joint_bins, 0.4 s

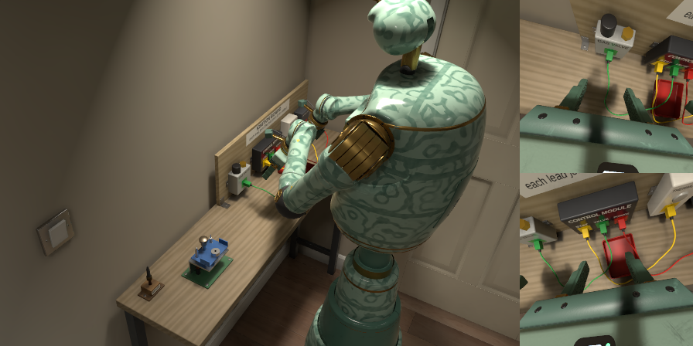R joints 19 50 -42 116 51 -84 72, 429 -272 1012, 49 1 -87, 4 -100 1, 66. L joints 33 -4 -65 87 37 -113 104, 420 -67 1011, 49 1 -87, 4 -100 0, 66. Torso joints 523. Base. Camera -257 1100 1982, 43 -69 -59, -84 -54 2

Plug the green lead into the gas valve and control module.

done
